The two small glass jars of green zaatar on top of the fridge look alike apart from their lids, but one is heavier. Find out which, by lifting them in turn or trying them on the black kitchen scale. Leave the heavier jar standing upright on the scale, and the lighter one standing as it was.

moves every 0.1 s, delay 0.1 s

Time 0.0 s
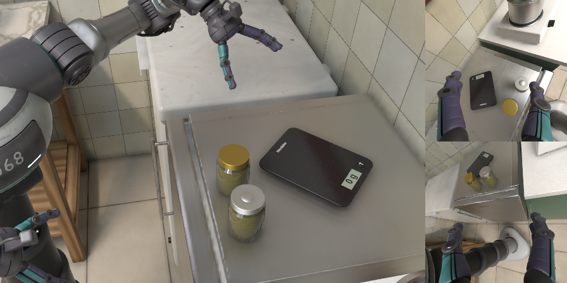C543 R449621326556567549530538413083t500450596i508549597m492549597e384568277 L514597398564567462428535440083t500550596i508451597m492451597e468602455

hold
L501505498499498501500
L502512495499495503500
L503522492498492505500
L504532489497489507500
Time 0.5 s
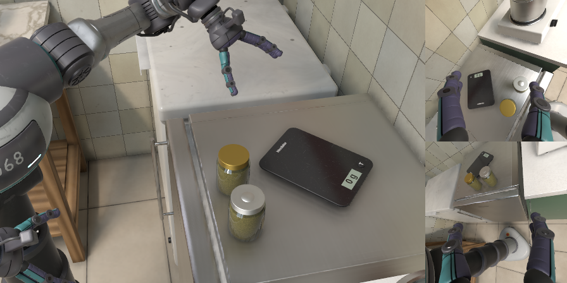C543 R449621326556567549530538413083t500450596i508549597m492549597e384568277 L515601397564568464430532436083t500550596i508451597m492451597e468602455

L503538487496486509500
L501541486495485509500
L498542486495484509500
L496542486496485510500
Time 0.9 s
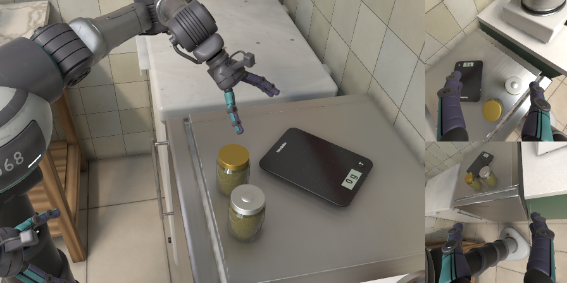C543 R449621326556567549530538413083t500450596i508549597m492549597e384568277 L516618391562574472442519421083t500550596i508451597m492451597e469601454

L493542486496485510500
L491542487495485509500
L490539488496486508500
L490533490496488507500
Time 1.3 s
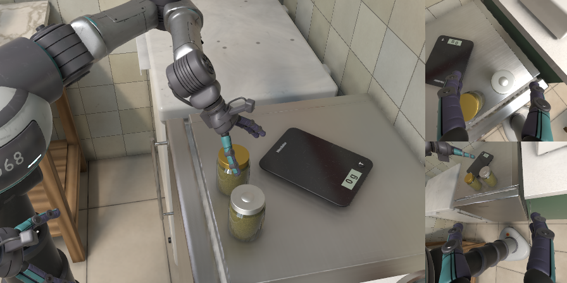C543 R449621326556567549530538413083t500450596i508549597m492549597e384568277 L513636386556580480459506409083t500550596i508451597m492451597e475596449

L491525493497491505500
L493517495498494504500
L496510497499496503500
L498504499
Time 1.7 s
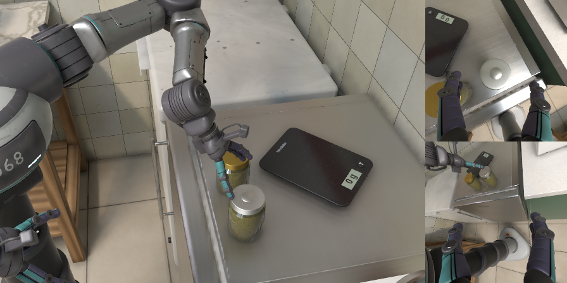C543 R449621326556567549530538413083t500450596i508549597m492549597e384568277 L509646383552584484470500405083t500550596i508451597m492451597e481593443

hold
hold
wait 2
L504507499
L507516499
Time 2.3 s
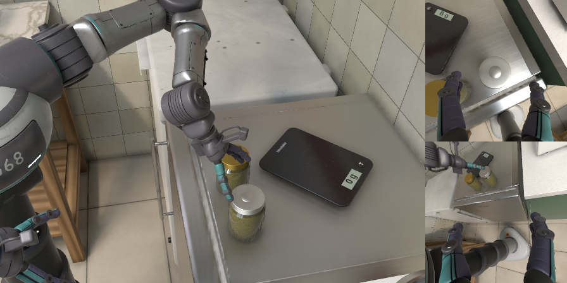C543 R449621326556567549530538413083t500450596i508549597m492549597e384568277 L509647383552584484471500404083t500550596i508451597m492451597e482593442

L509525498
L509531498
L506531499
L502527499
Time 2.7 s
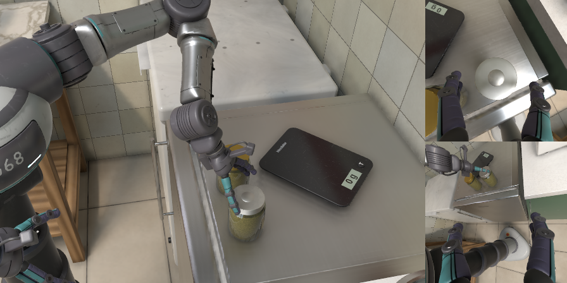C543 R449621326556567549530538413083t500450596i508549597m492549597e384568277 L513657382552584484471500404083t500550596i508451597m492451597e485594437

L500520500
L500514500
L500507500
hold
